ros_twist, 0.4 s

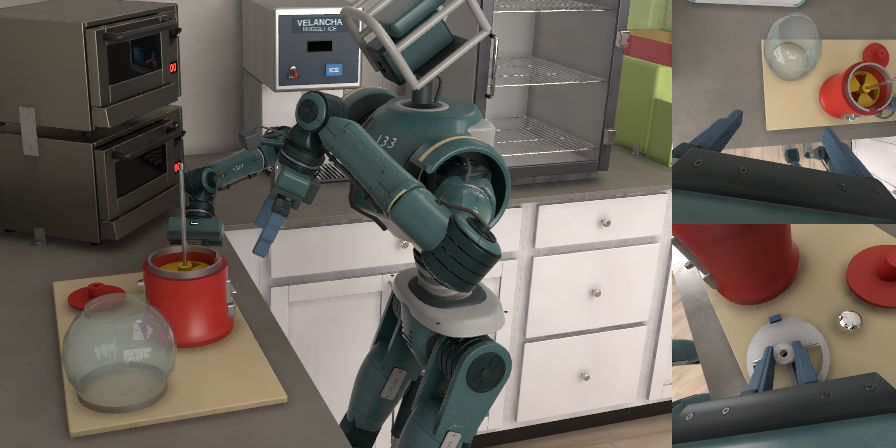R 443 -178 946, 22 60 -77, 94 -35 0, 25. L 397 253 1192, 41 -11 -90, -25 -97 0, 110. Base. Camera 692 1490 1672, -30 -89 -34, -95 31 2

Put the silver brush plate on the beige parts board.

right_twist: {linear: {x: 0.000, y: 0.000, z: 0.006}, angular: {x: 0.00, y: 0.00, z: 0.00}}
right_gripper: {position: 0.050}
left_twist: {linear: {x: 0.000, y: 0.000, z: 0.000}, angular: {x: 0.00, y: 0.00, z: 0.00}}
left_gripper: {position: 0.110}
cmd_vel: {linear: {x: 0.000, y: 0.000}, angular: {z: 0.000}}
